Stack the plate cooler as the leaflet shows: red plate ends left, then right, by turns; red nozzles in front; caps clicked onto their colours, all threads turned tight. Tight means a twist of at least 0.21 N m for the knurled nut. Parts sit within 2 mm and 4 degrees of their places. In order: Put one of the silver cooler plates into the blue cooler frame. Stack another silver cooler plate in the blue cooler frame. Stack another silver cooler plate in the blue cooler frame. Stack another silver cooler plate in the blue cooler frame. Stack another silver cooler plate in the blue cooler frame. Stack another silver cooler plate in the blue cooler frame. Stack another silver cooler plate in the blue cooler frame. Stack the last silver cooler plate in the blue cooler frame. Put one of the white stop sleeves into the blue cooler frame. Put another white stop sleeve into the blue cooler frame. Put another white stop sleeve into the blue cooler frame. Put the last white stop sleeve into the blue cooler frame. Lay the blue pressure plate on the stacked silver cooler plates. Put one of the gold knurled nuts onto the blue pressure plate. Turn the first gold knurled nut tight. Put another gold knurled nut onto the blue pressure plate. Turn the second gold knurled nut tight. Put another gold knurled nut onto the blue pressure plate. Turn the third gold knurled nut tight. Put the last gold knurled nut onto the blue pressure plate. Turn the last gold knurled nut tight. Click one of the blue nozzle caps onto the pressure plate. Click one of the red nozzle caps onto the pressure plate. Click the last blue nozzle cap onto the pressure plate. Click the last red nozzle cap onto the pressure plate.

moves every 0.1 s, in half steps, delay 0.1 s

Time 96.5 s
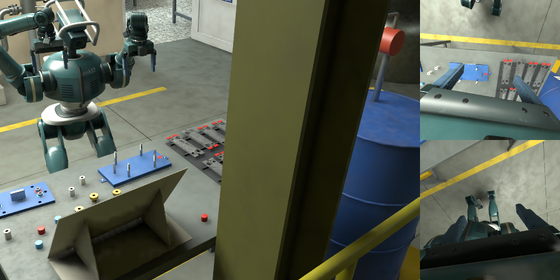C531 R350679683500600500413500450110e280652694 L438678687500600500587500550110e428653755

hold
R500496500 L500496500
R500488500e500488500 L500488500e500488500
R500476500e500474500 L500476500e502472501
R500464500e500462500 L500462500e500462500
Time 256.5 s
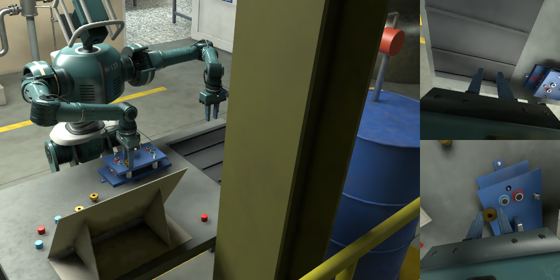C531 R437741612500600500475500597030e381665566 L516720672500600500422500438030e504670747

R494500501500618500500
R494500501500618500500
R496500502500618500500e503490503
R496500502500618500500
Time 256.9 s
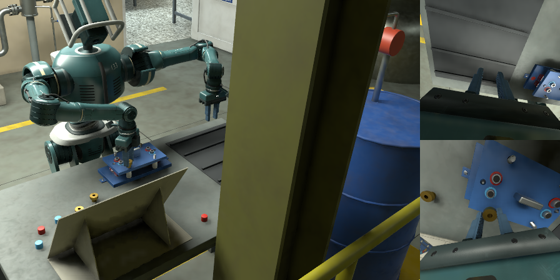C531 R437741612501600500560500580030e381664566 L516720672500600500421500438030e504670747

R496500502502616501500
R496500502502616501500
R496500502500618500500e503492503
R497500503500618500500
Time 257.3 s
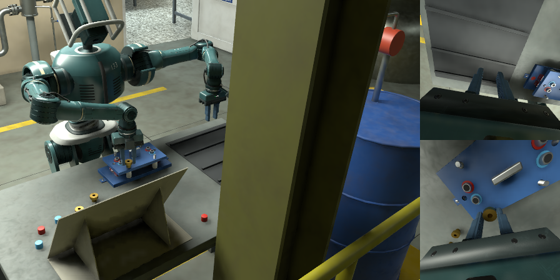C531 R437741612500600500599500516030e381663566 L516720672500600500421500438030e504669747

R497500503500612500500
R497500503501584498500
R497500503501552498510e500492503
R497500503500504500508
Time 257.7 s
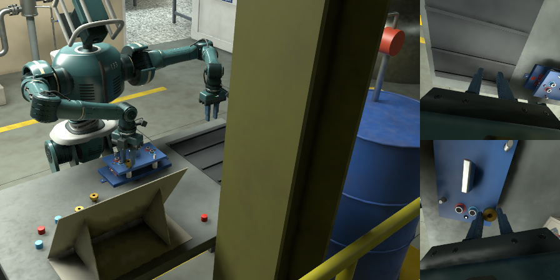C531 R437741612500600500588500453031e381661567 L516720672500600500421500438030e504669747

R499500502500458500500
R500500500502420501500
R500500500500396503500
R501500498500384500500
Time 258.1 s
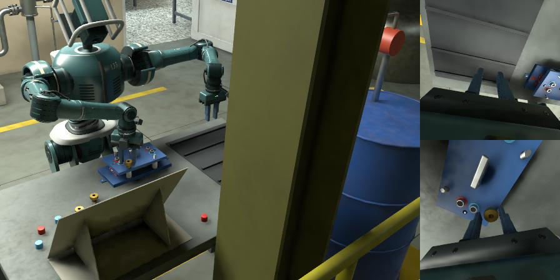C531 R437741612499600500600501505038e381662566 L516720672500600500422500438030e504670747

R502500501500384500500
R500500500500384500500
R500500500499382502500e500500500
R500500500499382502500
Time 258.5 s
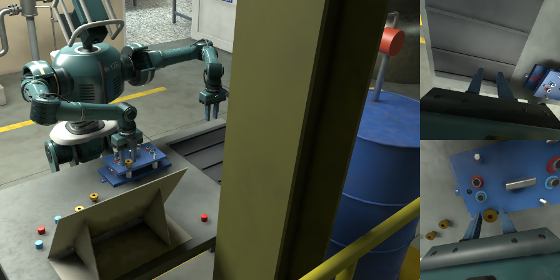C531 R437741612500600499550501586038e381664566 L516720672500600500421500438030e504670747

R500500500502384501500
R500500500502384501500
R500500500500384500500e500500500
R500500500499382502500
